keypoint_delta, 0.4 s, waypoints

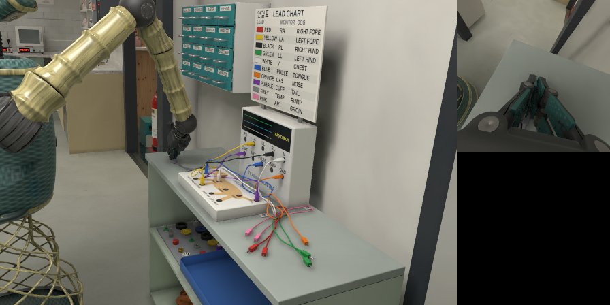R -226 538 1741, -32 74 59, 88 0 47, 3. Base. Camera 1328, 1 29 96, 100 -4 0

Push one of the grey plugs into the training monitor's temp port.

R502499498510500507503500501 B500500500
